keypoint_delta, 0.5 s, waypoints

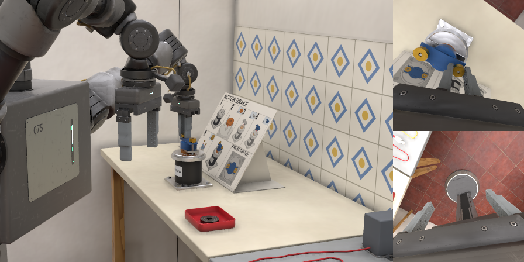R -106 285 1192, 0 100 0, -34 0 -94, 110. L -33 455 2107, 0 100 0, -58 0 81, 22. Camera 621, 0 21 98, 100 -1 0

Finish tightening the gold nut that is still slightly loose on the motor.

R500500499 L500499500486500517511500481
